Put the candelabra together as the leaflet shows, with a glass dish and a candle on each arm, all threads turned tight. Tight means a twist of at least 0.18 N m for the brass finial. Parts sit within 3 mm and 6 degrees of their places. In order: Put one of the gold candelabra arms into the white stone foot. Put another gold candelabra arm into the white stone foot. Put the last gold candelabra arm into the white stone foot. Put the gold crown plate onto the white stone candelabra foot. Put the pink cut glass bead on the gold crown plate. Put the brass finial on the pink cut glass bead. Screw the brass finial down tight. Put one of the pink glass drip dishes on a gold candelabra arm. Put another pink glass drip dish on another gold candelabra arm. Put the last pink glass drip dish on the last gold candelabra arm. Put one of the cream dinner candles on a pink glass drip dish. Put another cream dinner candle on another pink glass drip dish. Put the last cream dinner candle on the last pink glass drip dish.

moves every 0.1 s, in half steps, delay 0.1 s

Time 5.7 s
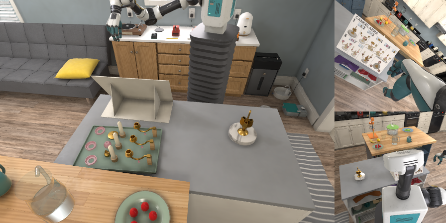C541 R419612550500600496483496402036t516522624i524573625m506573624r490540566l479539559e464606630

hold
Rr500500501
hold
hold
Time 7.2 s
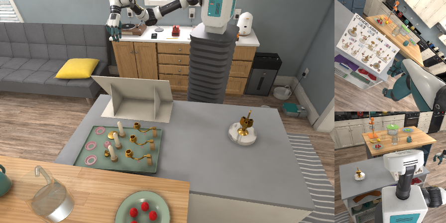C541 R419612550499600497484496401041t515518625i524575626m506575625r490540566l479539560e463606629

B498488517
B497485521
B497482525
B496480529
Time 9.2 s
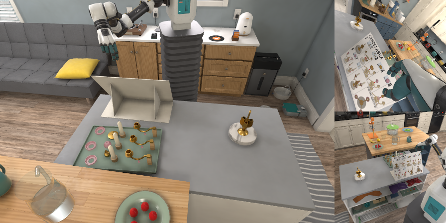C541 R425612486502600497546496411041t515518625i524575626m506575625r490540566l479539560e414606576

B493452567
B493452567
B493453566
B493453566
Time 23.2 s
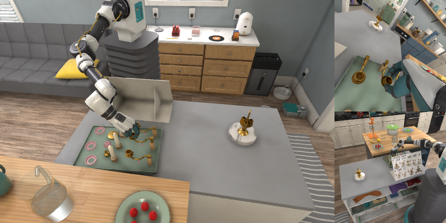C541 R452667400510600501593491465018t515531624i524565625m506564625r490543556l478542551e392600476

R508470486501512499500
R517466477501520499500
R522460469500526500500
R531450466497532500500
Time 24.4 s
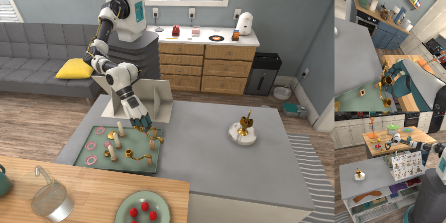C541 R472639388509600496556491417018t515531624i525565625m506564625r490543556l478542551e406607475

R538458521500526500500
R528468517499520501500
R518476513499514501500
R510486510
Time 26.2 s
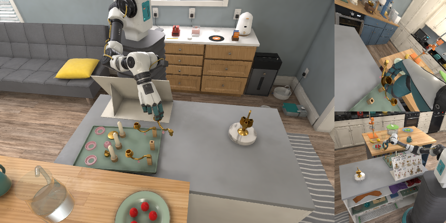C541 R485631395507600494535491407018t515531624i525565625m506564625r490543556l478542551e427613482

B532531482
B536534480
B538537478
Rt503520493i497486495m500492496 B541540477
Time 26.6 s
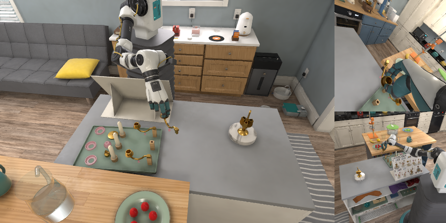C541 R491631398507600493531491405018t515531624i524565625m506563625r490543556l478542551e439613488

B544542476
B546544474
B547546473
Rt502522492 B549547472
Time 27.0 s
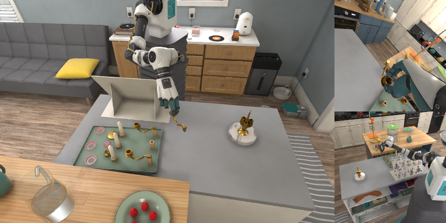C541 R502631402506600493523491403018t516531624i523565625m506563625r490543556l478542551e456613496

B551548471
B552550470
B553551470
B555552470
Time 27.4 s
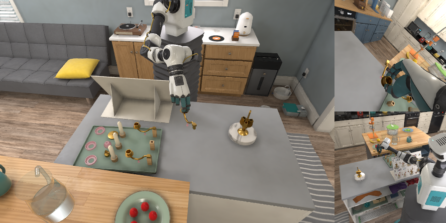C541 R514632406506600492515491401018t515531624i523565625m506564625r490543556l478542551e476613504

B555552470
B555553469
B555553469
B555552469
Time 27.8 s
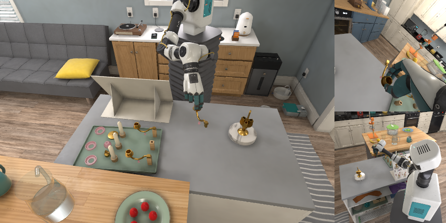C541 R528632409505600492506491401018t515531624i523565625m506564625r490543556l478542551e499613510

B554551469
B553551470
B553551470
B551549471
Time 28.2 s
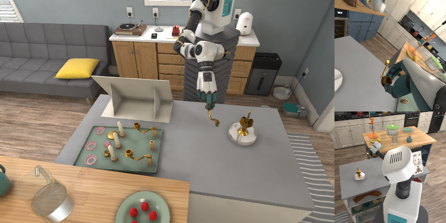C541 R542632411504600491496492400018t515531624i523565625m506564625r490543556l478542551e522613514

B549547472
B548546473
B546544474
B544542475
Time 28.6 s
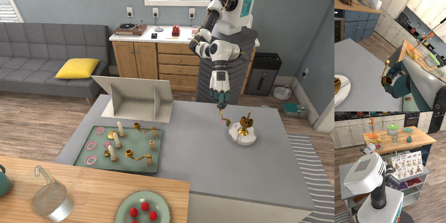C541 R555632411503600491488491401018t515531624i523565625m506564625r490543556l478542551e544613515

B542540477
B539538478
Rt501522492i498485495 B537536479
B534533481
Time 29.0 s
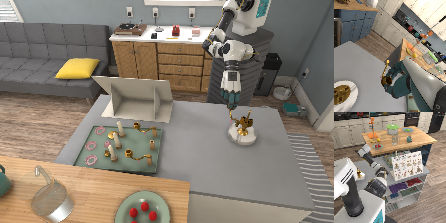C541 R565632410503600491482492402018t515531624i523565625m506564625r490543556l478542551e562613515

B531530483
B527527484
B524524486
B521520488
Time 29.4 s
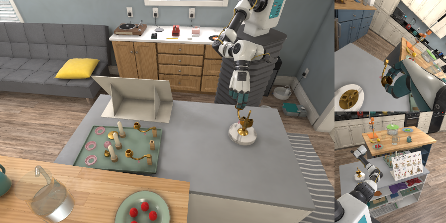C541 R574632409502600491476492403018t513531624i523565625m506564625r490543556l478542551e576613514

B517517490
B514514492
B510510494
Rt504522492 B507506496
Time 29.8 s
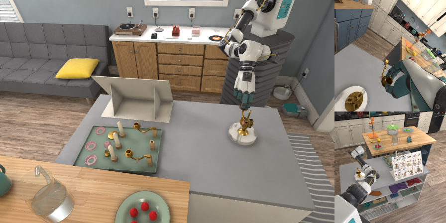C541 R579632409502600491473492404018t513531624i523565625m506564625r490543556l478542551e584613514

B503503498
hold
hold
hold
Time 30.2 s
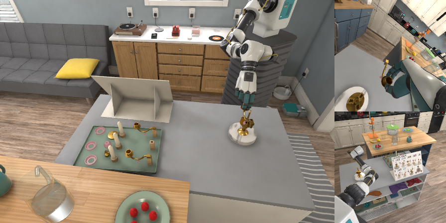C541 R579632408502600491472492404018t514531624i523565625m506564625r490543556l478542551e586613513

hold
hold
hold
hold
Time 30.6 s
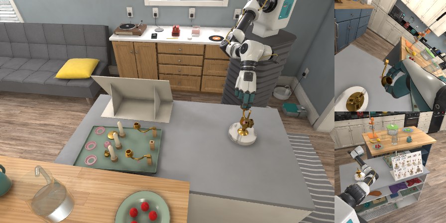C541 R579632409502600491472492404018t514531624i523565625m506564625r490543556l478542551e586613513

hold
R507496504500506500500
R516498504501514499500
R527502501501522499500t505522492i498484495m500491497
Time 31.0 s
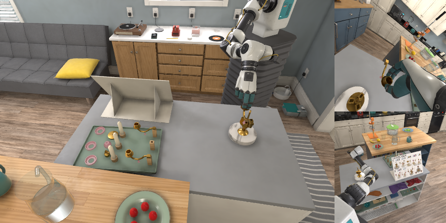C541 R580632409502600491471492405018t514531624i523565625m506564625r490543556l478542551e586613513

R531502500501530499500
R535504501503536497500
R538504501503538497500
R540506503504538496500t503521493i497485494m500492497
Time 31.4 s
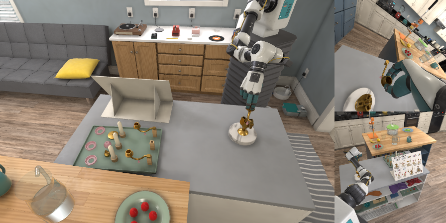C541 R586633409502600492450494414018t515531624i524565626m506564625r490543556l478542551e595617510

R541506501503538497500
R540506503503540497500t503520493m500493497
R540506503503540497500
R540504503503540497500t503522492m500492497
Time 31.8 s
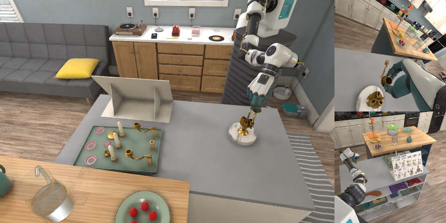C541 R594635408503600494428498431019t515531624i523565625m506564625r490543556l478542551e609619504

R540504503501538496500
R540504503501538496500t503523492i498484495m500491497
R537504503501540496500
R540504503501540496500
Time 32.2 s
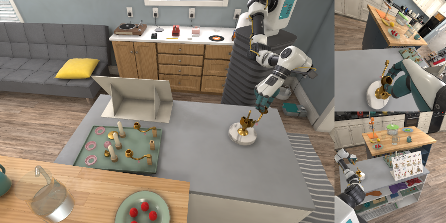C541 R601637408504600494414501450018t515531624i523565625m506564625r490543556l478542551e622617500

R540504503500538494500
R540504503499538496500
R537504503500540497500t502521493i499485495m500492497
R540506503500540497500m500493497
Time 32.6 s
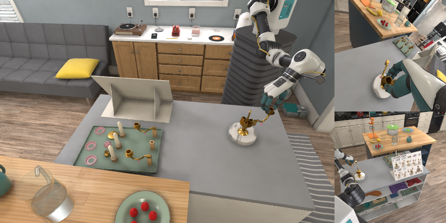C541 R608639408506600493403504475018t515531624i523565625m506564625r490543556l478542551e632612496

R540504503499538496500t502520493
R538504504499538496500
R538504507499538496500t503519494i497486495
R534506520499536496500
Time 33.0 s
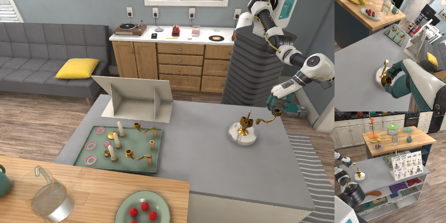C541 R616641408507599491400507503018t514531624i524565625m506564625r490543556l478542551e640603492

R526508534497534497500
R509514545497522497500
R495518554t503521493
R488520555
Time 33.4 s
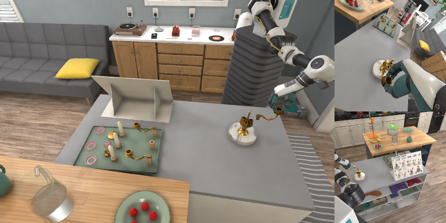C541 R621644414507599488404510525019t514530624i523565625m506564625r490543556l478542551e643604493

R492524540
R497524520
R500514506
hold
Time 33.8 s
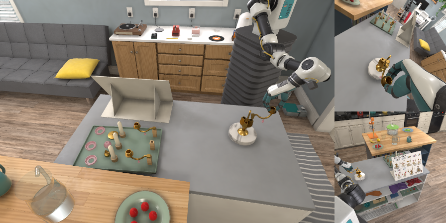C541 R619649420507599488404510525019t514531624i523565625m506564625r490543556l478542551e639616499

hold
hold
hold
hold
hold
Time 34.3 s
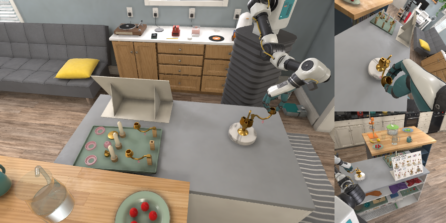C541 R619650420507599488404510525019t514531624i523565625m506564625r490543556l478542551e639617499

R501496504
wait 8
R497502503499502496500
R496508504497504489500
R496508504
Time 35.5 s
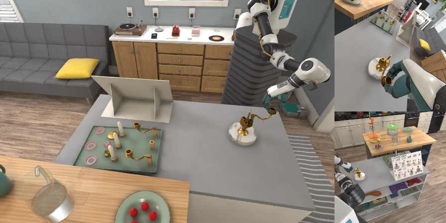C541 R619650420507599488404510525019t514531624i523565625m506564625r490543556l478542551e638617499

R499506504499500493500
R501502504
R500500506500500497500
R501498510500500497500
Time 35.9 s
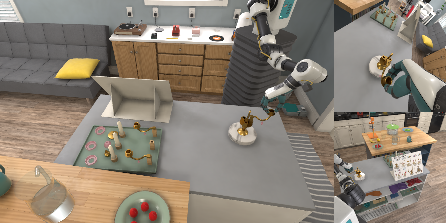C541 R619652420514598487405517526019t514530624i523564625m506564625r490543556l478542551e636618500

R502498513
R500496514t503522492i498486495
R497496514
R496496510
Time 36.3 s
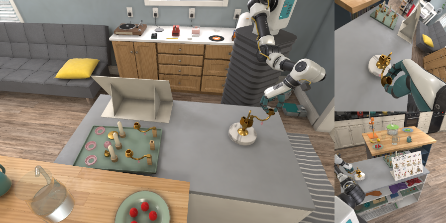C541 R619653422515598487405518526019t514530624i523564625m506564625r490543556l478542551e635620501

R496498504
R497500497506500500500
R499502493511498503500t505523492i498486495m500492497
R500504489513498504500t505525491
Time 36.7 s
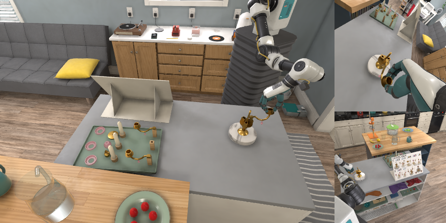C541 R618653422515598488405518526019t513530624i523564625m506563625r490543556l478542551e635620501

R503508489513498504500
R503508491511500506500
R503508497509500506500
R503508500504500507500
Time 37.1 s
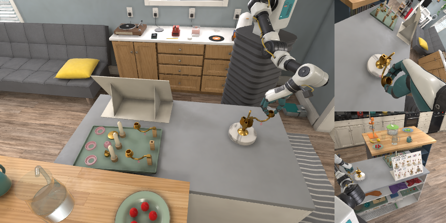C541 R619655420512599497404513526018t514530624i523563625m506563625r490543556l478542551e639611496

R503508503
R501508504500500506500t504524492i498487496m500494498
R501508504499500507500
R503508503500500508500
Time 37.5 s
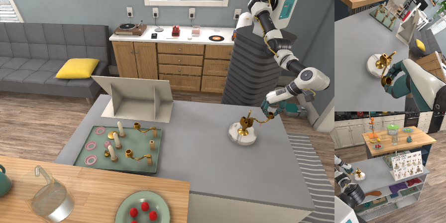C541 R619657420509600499404509527018t514530624i523564625m506563625r490543556l478542551e641608495

R503506503500500508500
R500502503t504522492i498488496m501495498
Rt504522493i498489496
Rt504521493m500496498
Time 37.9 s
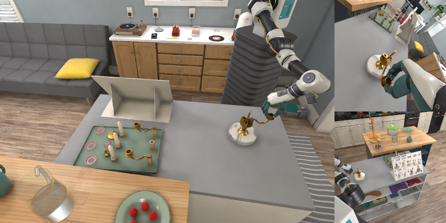C541 R620659419504600499404504527019t514529624i523563625m506563625r490543556l478542551e643607494

R499498504
hold
R499498504499500501500t502511497i499494498m500498499
Rt500499500i500499500m501500500
Rt500498500i500502500m501502500
Rt500497500i500505500m501505500
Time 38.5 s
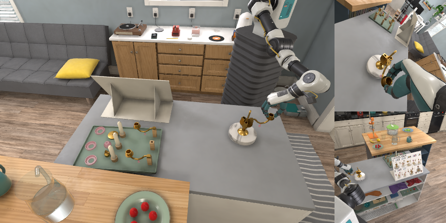C541 R620659419504600498404504527021t514528624i523563625m506563624r490543556l478542551e643608495

Rt501491499i500512500m500512500r500499502l500499501
Rt501491500i501509501m500510501r500498506l500500503
Ri501506501r500498506l501498505
Rt500498500r500497504l500499503
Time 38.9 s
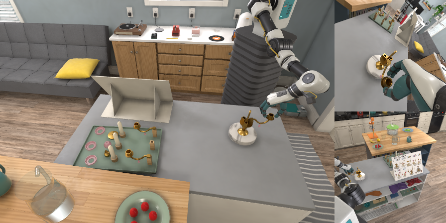C541 R619659419503600498404504527035t514521624i523571625m507571625r490542557l478541552e643608495

Rt500501500i500501500r500500504l501498504
hold
R501484504r500501504l501499503
R501466504r500500502
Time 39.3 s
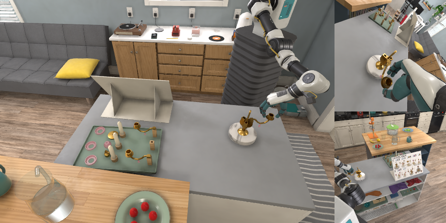C541 R619659419503600498404504527042t515518624i523575625m507575625r490540564l479539557e643608495

R499454504500496500500l500500502
R493452504500488500500
R487460502500478500500
R480468500500468500500
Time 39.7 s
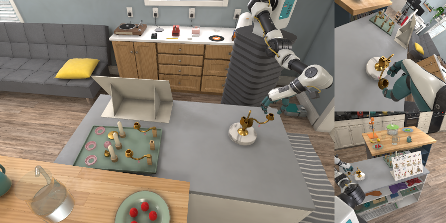C541 R619653419504600498403504525042t515518624i523575625m507575625r490540566l479539559e642609495

R477474497500462500500
R476476499500460500500
R477476497500460500500
R479476499500460500500
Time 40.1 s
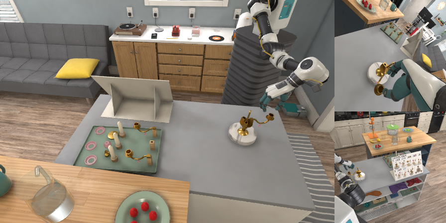C541 R615647418504600499400504499042t515518624i523575625m507575625r490540566l479539560e637616498

R477476497500462500500
R477478497500462500500
R477478497499460501500
R477476497499460501500
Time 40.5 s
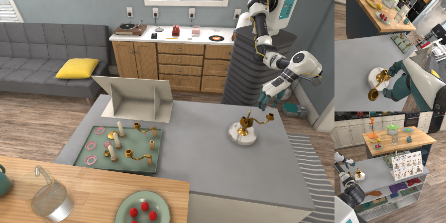C541 R610643417504600501403504475042t515518624i523575625m507575625r490540566l479539560e630620501

R476476499500460500500
R476476499500460500500
R477480500500460500500
R479480502499460499500
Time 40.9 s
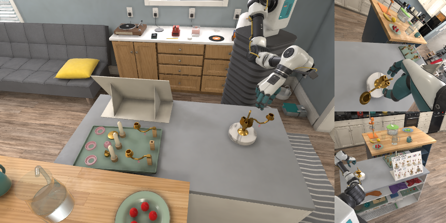C541 R605639416503600502416504446042t515518624i523575625m507575625r490540566l479539560e621622503

R480482503499462499500
R480484503500462500500
R483488506500460500500
R483488509500460500500
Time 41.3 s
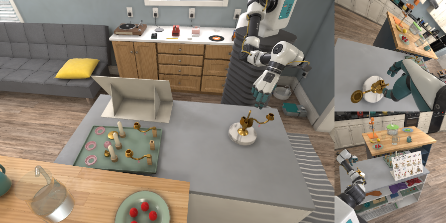C541 R601637416503600502431504427042t515518624i523575625m507575625r490540566l479539560e611622506

R482490510499460499500
R482494510499462499500
R485496513500462500500
R486498514500460500500
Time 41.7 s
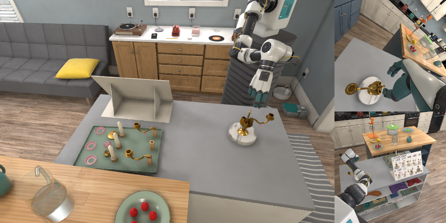C541 R597635417502600503457504410042t515518624i523575625m507575625r490540566l479539560e598621511

R486498514499460499500
R486502517499460499500
R486504520500460500500
R487506521500460500500
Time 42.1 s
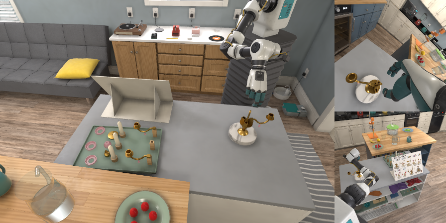C541 R593636420501600503484504401042t515518624i523575625m507575625r490540566l479539560e585616517

R490508521500462500500
R492510523501462499500
R490512524500460497500
R489512523499460499500
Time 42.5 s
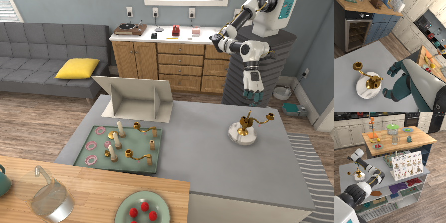C541 R591639424499600504512504401042t515518624i523575625m507575625r490540566l479539560e573608523

R490512524500460500500
R490512524500460500500
R490512524500460500500
R490512524499462499500
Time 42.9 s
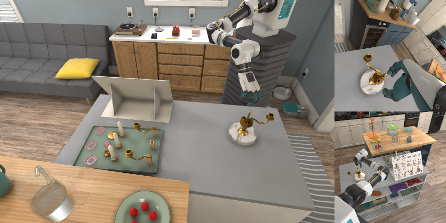C541 R589642428499600504539504408042t515518624i523575625m507575625r490540566l479539560e565597527

R490512524501462499500
R490512524500462500500
R493512524500462500500
R493510521500466500500
